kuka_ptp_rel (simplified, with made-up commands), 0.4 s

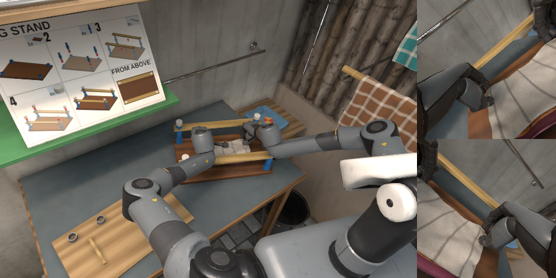R joints 79 49 -108 86 24 -39 104, 718 -138 867, 21 0 -98, 98 0 21, 17, tips 17 30 124, 25 63 125, 6 63 124, -14 63 121. L joints 65 38 -84 77 25 -42 78, 731 61 865, 21 -3 -98, -97 14 -21, 16, tips 17 -30 123, 25 -63 125, 6 -63 125, -14 -63 121. Torso joints 659. Base. Camera -51 303 1730, 66 -23 -71, -27 -96 7

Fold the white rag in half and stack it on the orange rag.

R: PTP_REL {A1 2.70, A2 2.18, A3 0.37, A4 3.01, A5 3.55, A6 -1.04, A7 -2.58}
R: GRIP(16.3)
L: PTP_REL {A1 2.66, A2 2.38, A3 -0.26, A4 3.31, A5 3.14, A6 -1.64, A7 -0.87}
L: GRIP(16.7)
